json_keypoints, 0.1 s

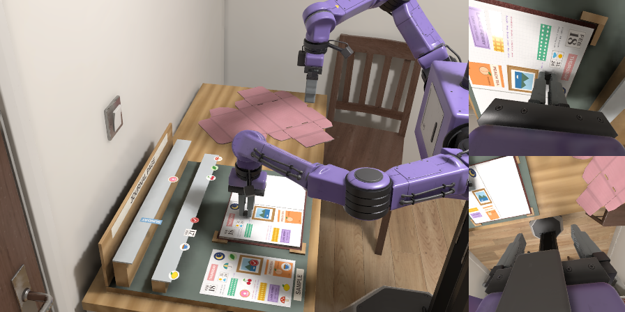R 458 -80 285, 0 0 -100, 0 -100 0, 94. L 595 206 46, 1 0 -100, 100 0 1, 12. Base. Camera 455 1256 919, 14 -82 -55, -98 -18 2
{"right": {"points": [458.0, -80.2, 405.5, 458.2, -23.2, 285.5, 458.1, -137.2, 285.4]}, "left": {"points": [593.9, 205.5, 165.7, 610.9, 206.0, 45.8, 579.4, 206.0, 45.5]}, "base": [0.0, 0.0, 0.000]}

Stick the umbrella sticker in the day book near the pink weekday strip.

{"right": {"points": [458.8, -80.0, 405.0, 458.9, -22.9, 285.1, 458.8, -136.9, 285.0]}, "left": {"points": [602.3, 204.6, 159.3, 611.1, 205.9, 38.7, 581.0, 205.9, 40.3]}}
